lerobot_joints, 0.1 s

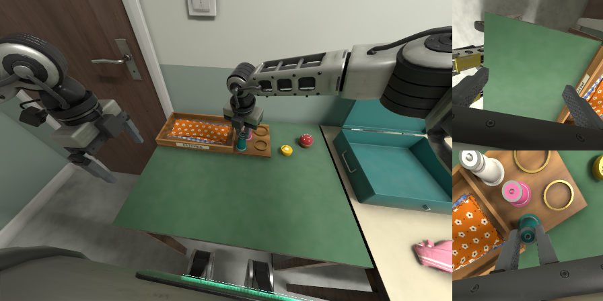R joints 98 3 -112 72 -88 72 91, 515 12 867, 19 -7 -98, -37 -93 0, 23. L joints 82 84 -74 134 -81 92 -39, 301 287 950, 0 -10 -99, 100 1 0, 110. Torso joints 369. Base. Head 9 50. Camera 116 12 1238, 64 10 -76, 15 -99 0
{"right_j1.pos": 97.8, "right_j2.pos": 2.5, "right_j3.pos": -112.1, "right_j4.pos": 72.4, "right_j5.pos": -87.6, "right_j6.pos": 71.9, "right_j7.pos": 91.4, "right_grip.pos": 21, "left_j1.pos": 82.2, "left_j2.pos": 83.7, "left_j3.pos": -73.6, "left_j4.pos": 133.8, "left_j5.pos": -80.9, "left_j6.pos": 92.1, "left_j7.pos": -38.8, "left_grip.pos": 100, "t1.pos": 369.4, "forward.pos": 0.0, "left.pos": 0.0, "turn_left.pos": 0.0, "pan.pos": 8.7, "tilt.pos": 49.8}

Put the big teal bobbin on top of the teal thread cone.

{"right_j1.pos": 97.7, "right_j2.pos": 2.5, "right_j3.pos": -112.1, "right_j4.pos": 72.4, "right_j5.pos": -87.6, "right_j6.pos": 71.9, "right_j7.pos": 91.4, "right_grip.pos": 33, "left_j1.pos": 82.2, "left_j2.pos": 83.7, "left_j3.pos": -73.6, "left_j4.pos": 133.8, "left_j5.pos": -80.9, "left_j6.pos": 92.1, "left_j7.pos": -38.8, "left_grip.pos": 100, "t1.pos": 369.3, "forward.pos": -0.2, "left.pos": 0.0, "turn_left.pos": 0.0, "pan.pos": 8.7, "tilt.pos": 49.8}
